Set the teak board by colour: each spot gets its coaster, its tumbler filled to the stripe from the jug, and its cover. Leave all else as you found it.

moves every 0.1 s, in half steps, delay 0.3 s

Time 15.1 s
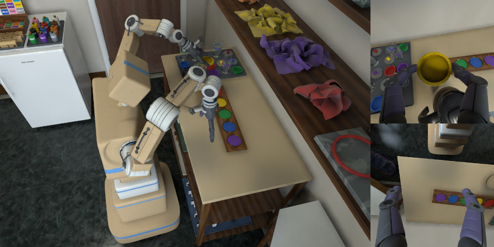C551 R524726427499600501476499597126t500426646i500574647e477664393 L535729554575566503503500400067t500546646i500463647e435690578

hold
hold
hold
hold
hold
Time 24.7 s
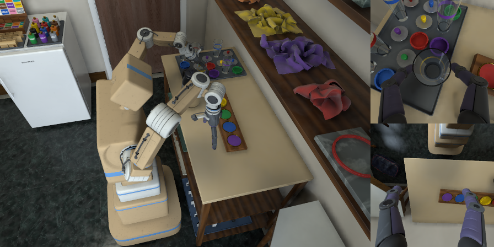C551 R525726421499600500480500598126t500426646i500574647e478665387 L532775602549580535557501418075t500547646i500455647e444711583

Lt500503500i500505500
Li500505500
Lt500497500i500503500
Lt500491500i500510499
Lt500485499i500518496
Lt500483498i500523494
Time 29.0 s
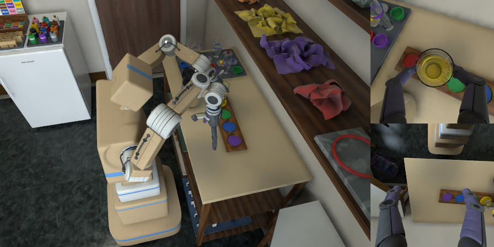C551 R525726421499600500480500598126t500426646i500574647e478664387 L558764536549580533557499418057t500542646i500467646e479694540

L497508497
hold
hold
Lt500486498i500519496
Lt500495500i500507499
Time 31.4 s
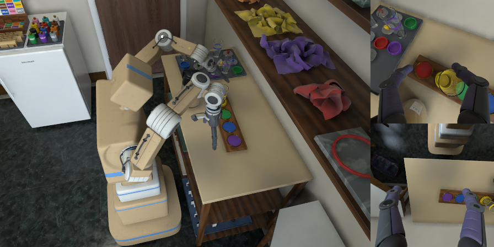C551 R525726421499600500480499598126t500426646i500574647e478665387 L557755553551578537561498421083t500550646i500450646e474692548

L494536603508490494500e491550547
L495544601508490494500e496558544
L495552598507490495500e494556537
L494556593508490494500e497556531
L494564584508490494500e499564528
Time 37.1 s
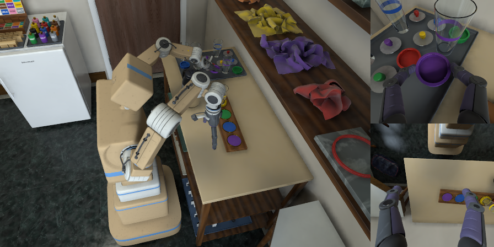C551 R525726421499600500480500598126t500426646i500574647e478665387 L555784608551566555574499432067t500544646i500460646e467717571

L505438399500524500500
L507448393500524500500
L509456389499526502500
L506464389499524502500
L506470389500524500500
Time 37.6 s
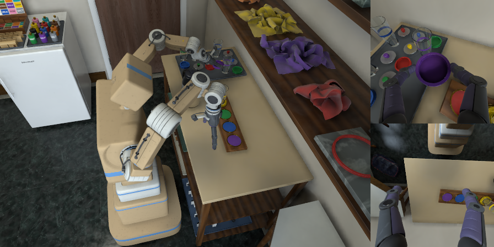C551 R525725421499600500480500598126t500426646i500574647e478664387 L557763590561566544559500419067t500544646i500460646e462706572

L507472385500524500500
L508476383500526500500
L507482385499526502500e524482463
L508486383499524502500e524482460
L508490383500524500500e528488458
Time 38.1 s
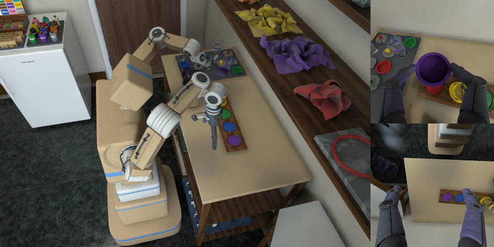C551 R525726421499600500480500598126t500426646i500574647e478664387 L559754560569566530539500408067t500544646i500460646e465700566

L508494383498524499500e528492458
L507498382498526499500
L507502385500526500500
L507506385500526500500
L507512385500524500500
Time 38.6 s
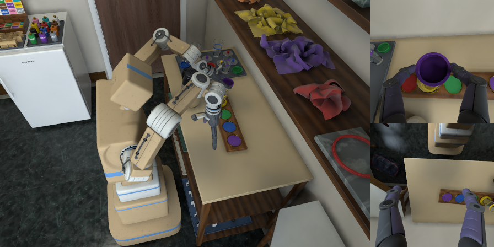C551 R525726421499600500480500598126t500426646i500574647e478665387 L563751530574566514518500402067t500544646i500460646e471696556

L507518385500524500500
L507524387500526500500
L507532393498526499500
L506546397498526499500
L506560407498526499500
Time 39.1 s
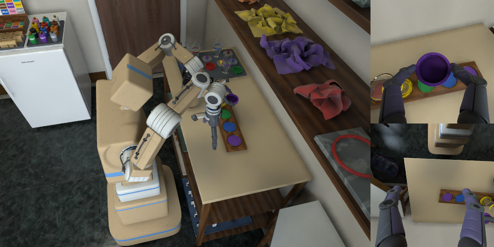C551 R525726421499600500480500598126t500426646i500574647e478665387 L565754500575566498496501400067t500544646i500460646e480697542

L504578427500524500500
L502590457498518499500
L499590480498512499500
L497574495
L497548500
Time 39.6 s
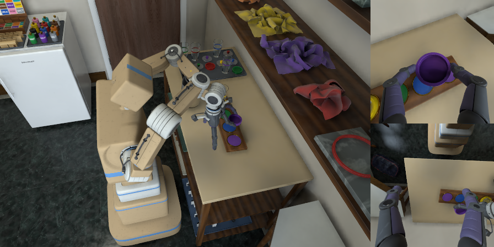C551 R525726420499600500480500598126t500426646i500574647e478665387 L568768475572566481474500403067t500544646i500460646e488706532

L496520502500502500500
hold
hold
hold
hold
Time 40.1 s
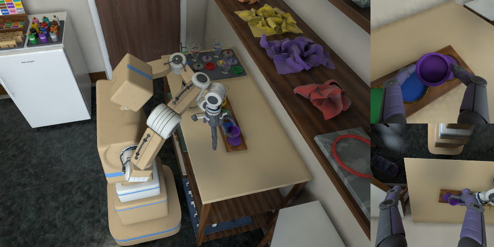C551 R525726421499600500480500598126t500426646i500574647e478665387 L568785472571566477469500405067t500544646i500460646e491717531

hold
hold
L497498503
L499498504
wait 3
L499502486
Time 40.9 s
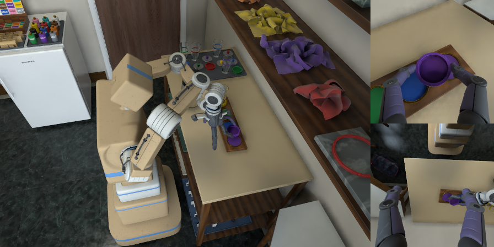C551 R525726421499600500480500598126t500426646i500574647e478665387 L568785472571566477469500405067t500544646i500460646e490717532

L502508473
L503512463
L504512461
L503514466
L501520474
L498522487
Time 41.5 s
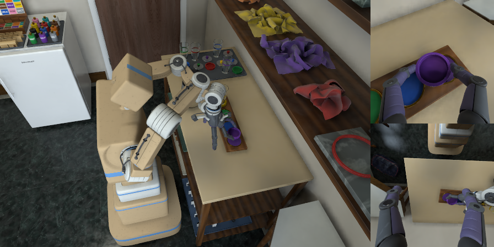C551 R525726421499600500480500598126t500426646i500574647e478665387 L569787468571566477469500405067t500544646i500460646e492718528

L497516497
L497508500
L499502502
hold
hold
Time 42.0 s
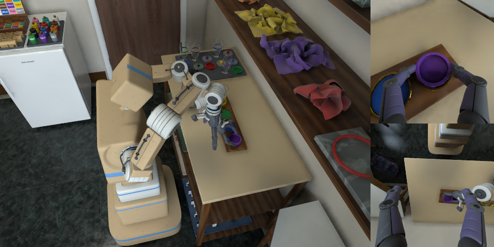C551 R525726420499600500480500598126t500426646i500574647e478665387 L570792462571566477469500405067t500544646i500460646e493722522

Lt500493500i500511499
Lt500499500i500500501
Lt500502500i500498500
Lt500504500i500496500
Lt500508500i500491500
Lt500508500i500491500
Lt500506500i500494500
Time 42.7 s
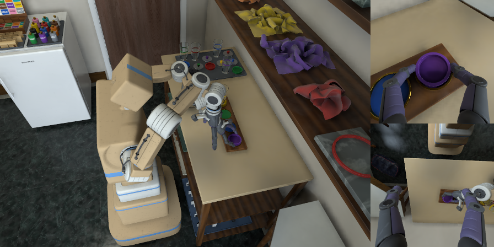C551 R525726421499600500480499598126t500426646i500574647e478665387 L570793462571566477469500405070t500545646i500458647e493723522

Lt500501500i500499500
Lt500497500
hold
hold
hold
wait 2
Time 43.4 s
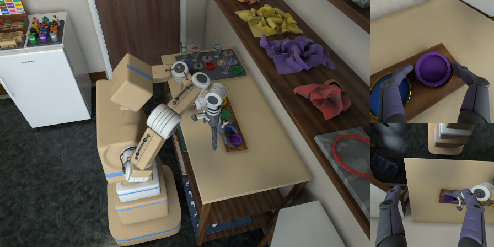C551 R525726420499600500480500598126t500426646i500574647e478665387 L570793462571566477469500405084t500551646i500450647e493723522

L497482500
L497456500
L503432515500496500500
L513420543501490498500
L521422571503484500500
L527434589504482501500
L527444600504480501500
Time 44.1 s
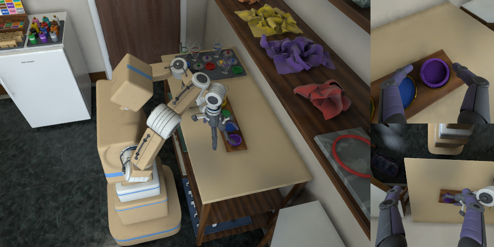C551 R525726420499600500480499598126t500426646i500574647e478665387 L570783465572566478471500404084t500551646i500450647e492718523

L525454606504478501500
L519462606503478500500
L517464609503476500500
L511470613504476501500
L507472614504476501500
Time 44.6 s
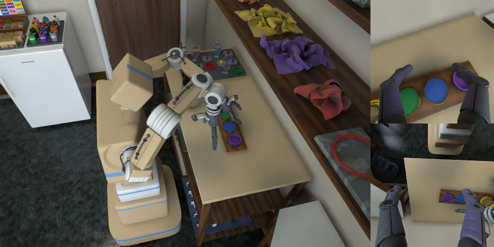C551 R525726421499600500480499598126t500426646i500574647e478665387 L577769489574567492487503401084t500551646i500450647e488709531

L502476615503476500500
L497478614502476501500
L493478613502474501500
L489482611503474503500
L484484613502474501500e482490527
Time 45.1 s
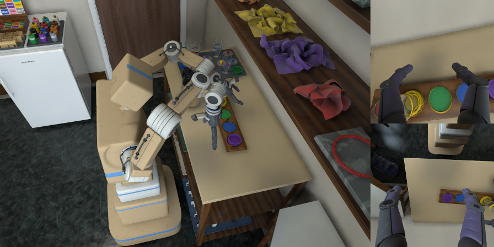C551 R525726421499600500480500598126t500426646i500574647e478665387 L580762519573567509508505400084t500551646i500450647e484705541

L479486614500476503500e481490528
L473490608500476503500e482498530
L469492610500474503500
L464494609499474504500
L458494607497474503500
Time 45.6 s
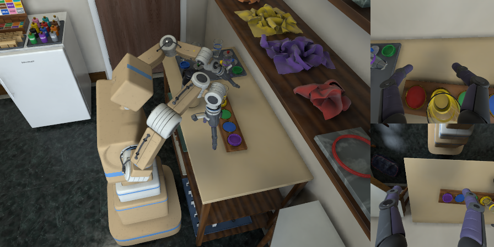C551 R525726421499600500480500598126t500426646i500574647e478665387 L576759549568569525529506405084t500551646i500450647e479703550

L453498604497474503500
L450500602497474503500
L445502598497474503500
L442506595497474503500
L435510594496474505500
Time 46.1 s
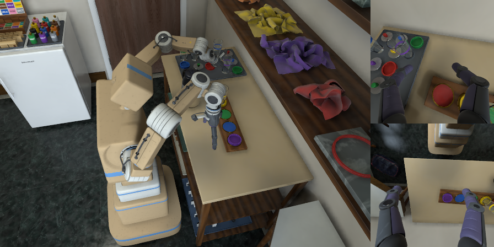C551 R525726421499600500480500598126t500426646i500574647e478665387 L565759578559571538550505414084t500551646i500450647e472703560

L432510592496474505500
L429512586495474503500
L424514582493472505500
L419518578493472505500
L419520573492474503500
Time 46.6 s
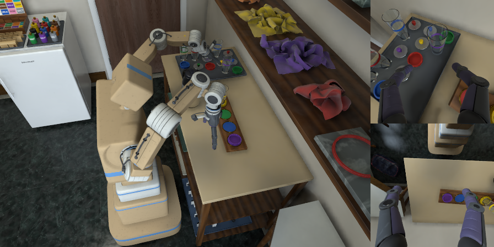C551 R525726421499600500480500598126t500426646i500574647e478665387 L549762603546575547568504427084t500551646i500450647e464705569

L413526570492474503500
L411528566492474503500
L407530562490472505500
L406532557490472505500
L402534550489474504500
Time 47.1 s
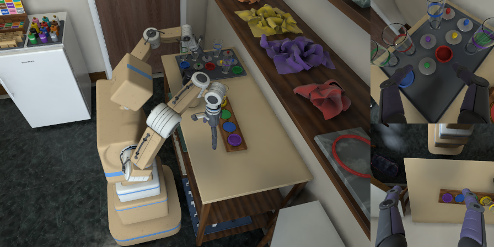C551 R525726421499600500480500598126t500426646i500574647e478665387 L527768623532580551584501445084t500551646i500450647e454708578

L400536546489474504500
L401538539488474505500
L405540531488474505500
L414536524489476504500
L434526515490482502500
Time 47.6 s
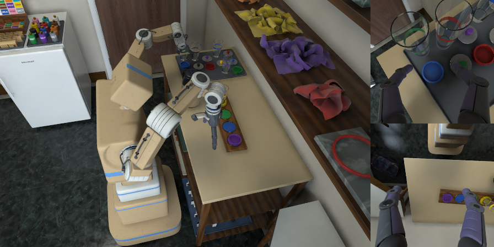C551 R525726421499600500480500598126t500426646i500574647e478665387 L503778637517586548594500466084t500551646i500450647e442714584

L459512507494490500500
L480504501
hold
L498496496
hold
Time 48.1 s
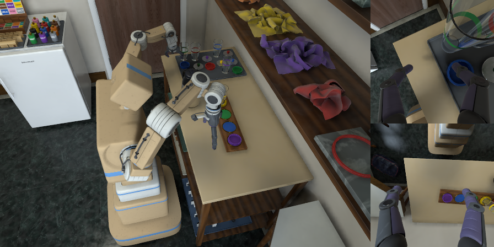C551 R525726421499600500480500598126t500426646i500574647e478665387 L486786642509590543598499482084t500551646i500450647e434719588

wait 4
L497496495
hold
L498496496
hold
hold
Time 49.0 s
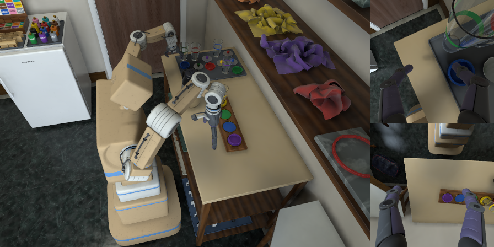C551 R525726421499600500480500598126t500426646i500574647e478665387 L485786642509590543598500481084t500551646i500450647e433719588

L498494496
R497490497e505496507 L498486496e508490497
R495476496e506484508 L498474496e508482499
R497462497e506470511 L498460499e508474499
R497450497e503462518 L497448497e508468499
R498442496e497458529 L497440497e510462498
R498448496e497460521 L497446497e510462498
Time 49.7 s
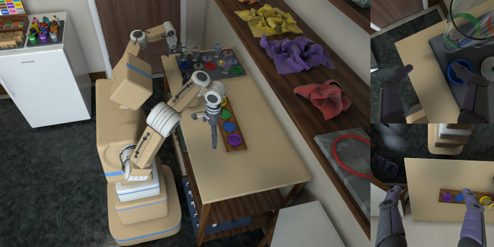C551 R525723421499600500480500598126t500426646i500574647e479663387 L486784641508590543598500482084t500551646i500450647e433717588

R497452497e500462516 L498450496e510462498
R497456497e501460511 L498452496e510462498
R497458497e502460507 L498454496e508462497
R497458497e502460507 L497454497e507464498
R498454496e501458511 L497452497500500500500e510462498
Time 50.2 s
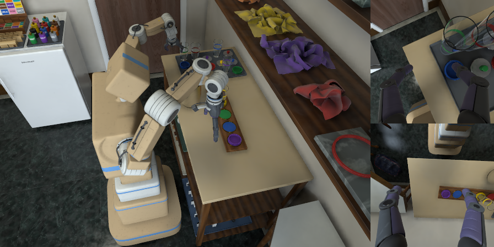C551 R525710421499600500479500598126t500426646i500574647e478652391 L485771642509590543598499482084t500551646i500450647e433708588

R498456496e502460510 L498454496e510464498
R500458497e503460505 L500456497e510462498
R500466497e510462495 L497464497e507464498
R497478497e512472492 L498476496e504472498
hold
